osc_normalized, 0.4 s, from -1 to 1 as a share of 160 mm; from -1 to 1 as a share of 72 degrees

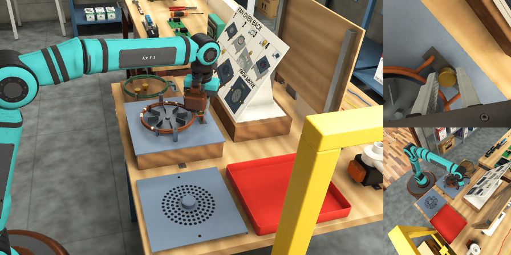R 794 -200 950, 0 0 -100, 54 -84 0, 28. Camera 26 -944 1649, 57 58 -59, 73 -68 3

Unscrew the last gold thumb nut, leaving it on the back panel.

[0.002, -0.001, -0.001, 0.000, 0.000, 0.090, 1.00]
